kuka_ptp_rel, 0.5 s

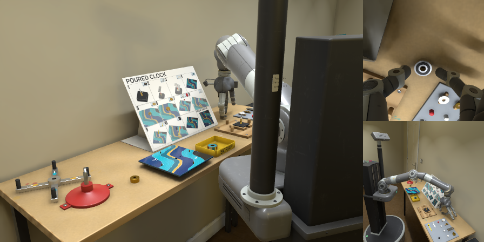R joints -6 61 -37 48 4 94 -17, 788 -107 898, 0 0 -100, 84 -54 0, 48, tips 0 -37 176, 30 125 157, 0 34 178, -30 125 157. Torso joints 672. Base. Camera -596 473 1315, 92 -24 -30, -26 -97 -2

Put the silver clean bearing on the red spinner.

PTP_REL {A1 -0.77, A2 1.11, A3 -1.36, A4 0.97, A5 2.37, A6 -1.57, A7 -0.11}
